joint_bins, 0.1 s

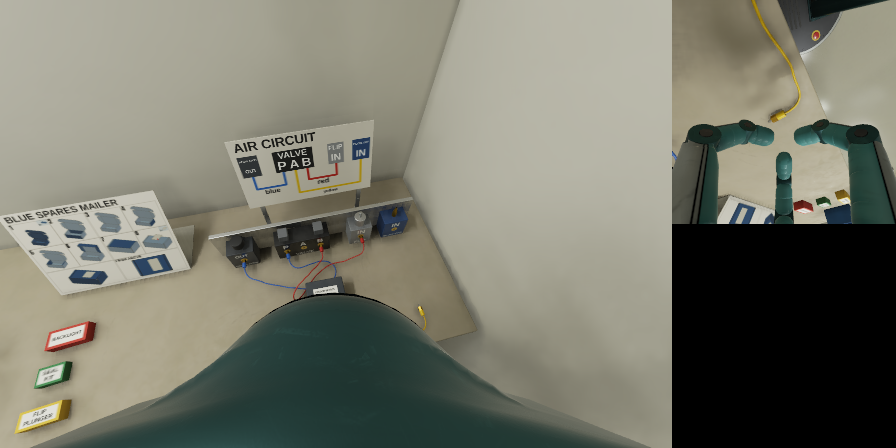R joints -78 -18 122 -30 -112 -61, 164 196 885, -2 26 -97, -68 70 20, 26, tips 0 -21 136, 18 11 137, -18 11 136. Torso joints 792. Base. Camera 99 0 1673, 53 0 -85, -1 -100 0

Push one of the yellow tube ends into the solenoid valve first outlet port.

128 128 128 128 128 128 45 128 128 128 128 128 128 128 128 128 128 128 128 128
